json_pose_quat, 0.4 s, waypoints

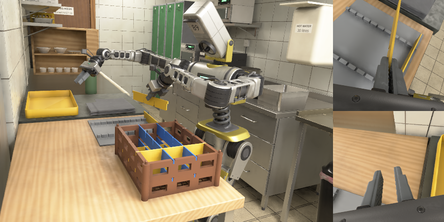R 572 -448 226, 75 16 -64, 21 -98 0, 20. L 335 -147 184, 8 -70 -71, -99 -11 0, 3. Base. Camera 1075 920 497, -60 -75 -28, -79 61 6
{"right": {"position": [0.572, -0.448, 0.226], "rotation": [0.043, -0.901, -0.096, -0.421], "gripper": 0.020}, "left": {"position": [0.335, -0.147, 0.184], "rotation": [0.255, 0.687, -0.618, 0.286], "gripper": 0.003}, "base": [0.000, 0.000, 0.000]}

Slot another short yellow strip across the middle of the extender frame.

{"right": {"position": [0.573, -0.447, 0.227]}, "left": {"position": [0.389, -0.038, 0.185], "rotation": [0.184, 0.810, -0.444, 0.336], "gripper": 0.000}}
